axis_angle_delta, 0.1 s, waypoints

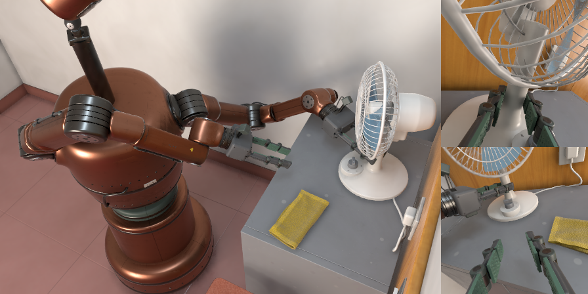R 369 486 887, 29 85 -44, 95 -32 0, 44. L 454 749 887, 92 33 -20, 34 -94 0, 33. Camera 1184 143 1839, -69 13 -71, 27 96 -9

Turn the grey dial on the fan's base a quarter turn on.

right position: -0.1 0.0 0.0; rotation: 0.80 -0.43 0.42 0.1
left position: -0.1 -0.1 0.3; rotation: 0.33 -0.93 0.15 0.4; gripper: 0.0
